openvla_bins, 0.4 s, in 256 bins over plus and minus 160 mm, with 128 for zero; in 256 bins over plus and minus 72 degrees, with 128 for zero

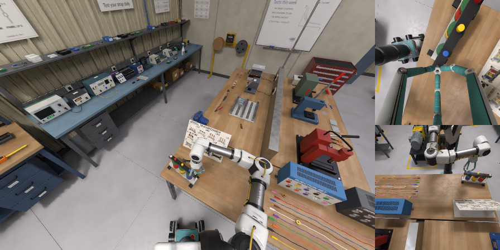R 58 363 950, 1 68 73, 64 -56 52, 17, tips 0 -14 199, 13 7 198, -13 8 199. Base. Camera 1136, 0 -68 -73

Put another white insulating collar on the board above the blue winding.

128 131 132 128 128 128 3 128 128 128 128 129 128 129 129 127 128 128 128
